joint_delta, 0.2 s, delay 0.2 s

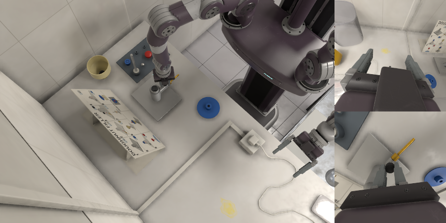R joints 19 68 13 102 -10 -2 -63, 376 -294 87, 0 1 -100, -81 58 1, 24. L joints 60 6 53 123 -66 -59 -2, 349 335 350, 84 -10 -53, -12 -99 0, 94. Torso joints 865. Base. Camera 758 218 1506, -19 -26 -95, -73 69 -4

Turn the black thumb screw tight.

R500449597431751530764492 L500500500499500500500500 B500500500
